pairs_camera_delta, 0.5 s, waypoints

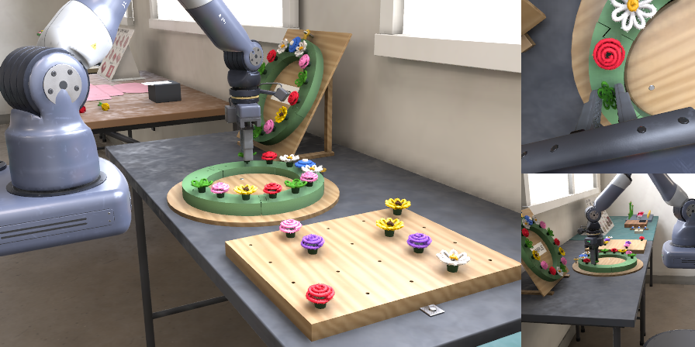R -32 -46 1330, 2 96 29, 23 27 -94, 22. Base. Camera 396, -2 -96 -29

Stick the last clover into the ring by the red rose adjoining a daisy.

position x=+0 y=+5 z=+1 rotation rx=+0.1 ry=+0.0 rz=-0.1 grip=+34 | base forward=+0 left=+0 turn_left=+0.0
